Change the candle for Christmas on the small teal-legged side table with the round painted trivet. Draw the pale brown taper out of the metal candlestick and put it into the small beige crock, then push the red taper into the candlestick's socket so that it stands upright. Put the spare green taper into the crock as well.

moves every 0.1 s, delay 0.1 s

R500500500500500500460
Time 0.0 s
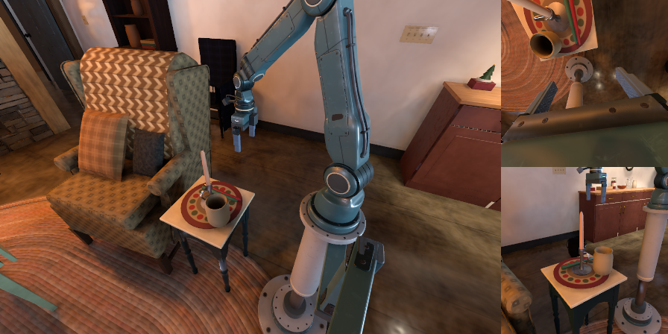C539 R494604409500600500543500590110

R497501499501500501460
R492502498501499503460
R483505494502497506500
R473509490504496508460
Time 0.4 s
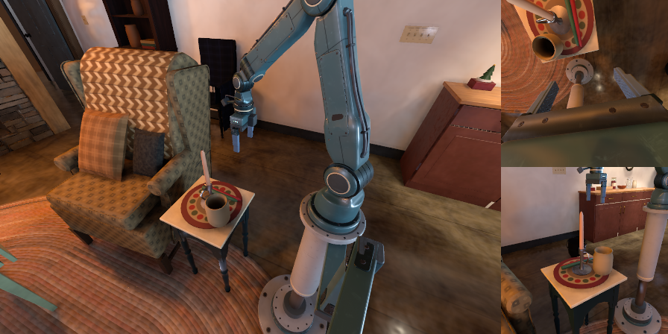C539 R492605408497600501543500590093

R465512488504495510478
R460513487504495511500
R461513488504496511500
R464512489504496510500
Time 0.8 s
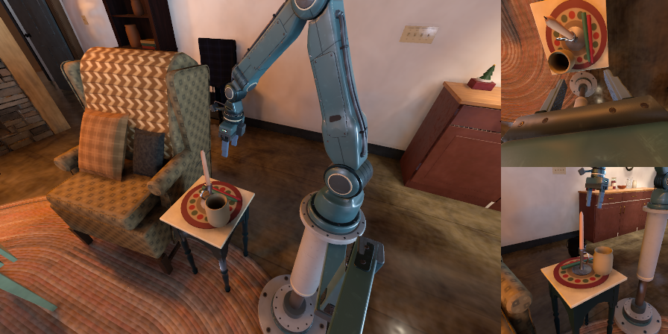C539 R477610403483598507536500593064

R471510493503497508500
R480509497502498505500
R489506500501499503500
hold
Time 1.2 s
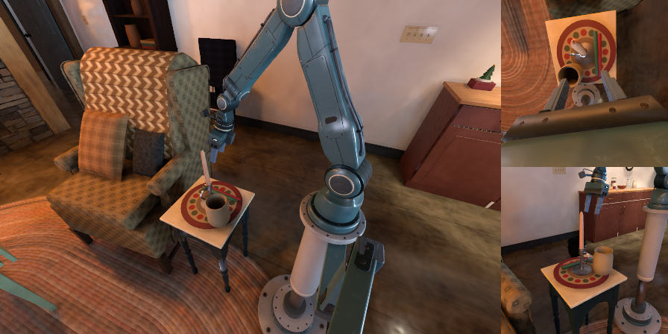C539 R466614401473596510533500594061

hold
hold
hold
R495503502500500502490
R489508504501500505500
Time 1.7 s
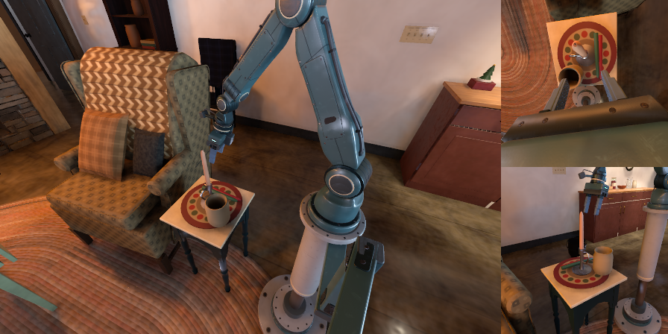C539 R466614401472596510533500595061

R481514506503500508500
R475518508504500509500
R473518509504500510489
R475516508503500510500
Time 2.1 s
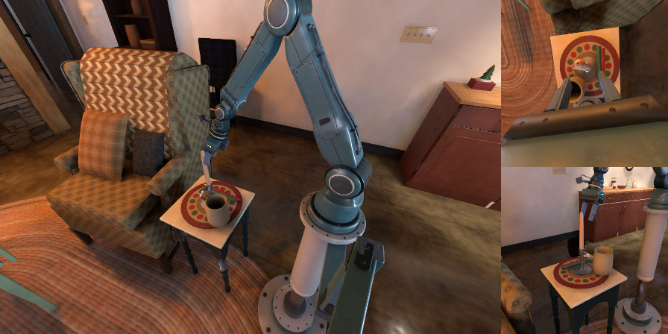C539 R457621404462591513533500595042

R482512506502500508500
R488508504502500505500
R494503502
hold
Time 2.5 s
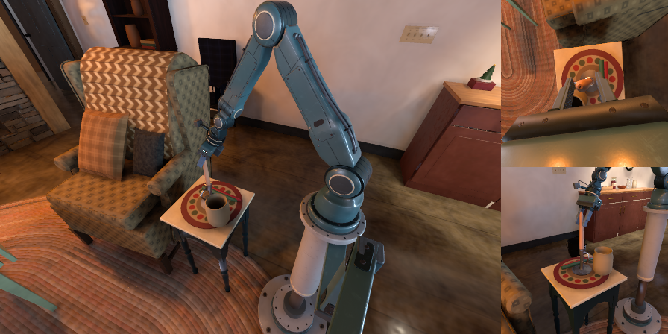C539 R450625406453587516533500595040

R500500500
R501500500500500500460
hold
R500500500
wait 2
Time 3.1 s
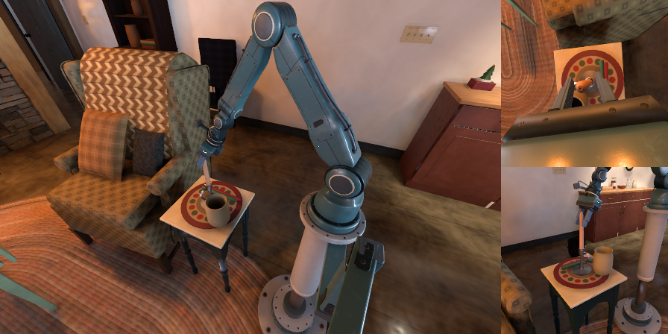C539 R450625406453587516533500595037

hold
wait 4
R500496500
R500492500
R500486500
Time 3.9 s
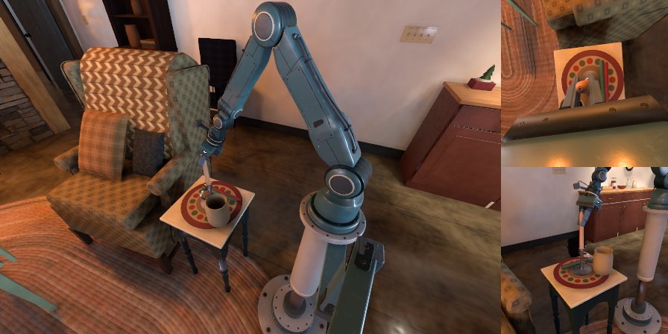C539 R450625406453587516533500595016

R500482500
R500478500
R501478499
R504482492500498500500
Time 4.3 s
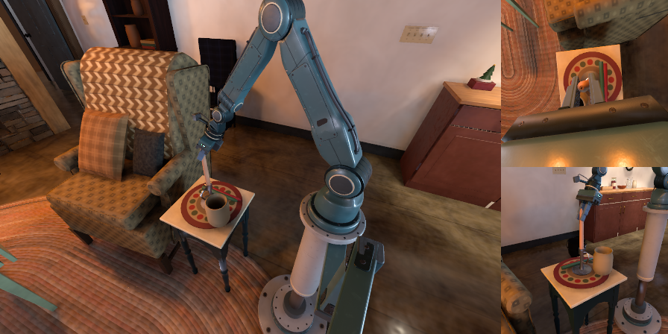C539 R450618406453587517533500595017

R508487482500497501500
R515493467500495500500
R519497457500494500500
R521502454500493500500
